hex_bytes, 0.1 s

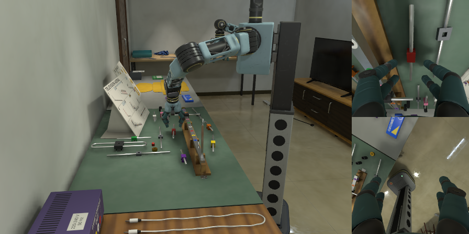R 280 268 1921, 0 100 0, 79 0 61, 112, tips 19 -66 131, 19 66 131, -19 66 131, -19 -66 131. L -18 522 1411, 2 97 25, -100 2 2, 50, tips 18 34 131, 19 -33 131, -19 -33 131, -19 33 131. Base. Camera 579, 0 33 94, 100 1 0

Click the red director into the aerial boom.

8008008008008008000008008008008008008008008008008008008007FD7FB7FB7E78047ED8C2800800800800800800800800800800800800800800800
